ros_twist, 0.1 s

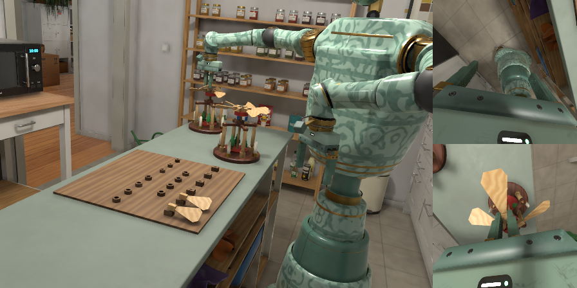R 252 -752 236, 1 0 -100, 70 -72 0, 11. L 298 163 160, -1 0 -100, 0 -100 0, 110. Base. Camera 926 889 504, -40 -87 -30, -92 39 10

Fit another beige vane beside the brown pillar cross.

right_twist: {linear: {x: -0.030, y: -0.052, z: -0.025}, angular: {x: 0.02, y: -0.06, z: -0.12}}
right_gripper: {position: 0.008}
left_twist: {linear: {x: 0.000, y: 0.000, z: 0.000}, angular: {x: 0.00, y: 0.00, z: 0.00}}
left_gripper: {position: 0.110}
cmd_vel: {linear: {x: 0.000, y: 0.000}, angular: {z: 0.00}}
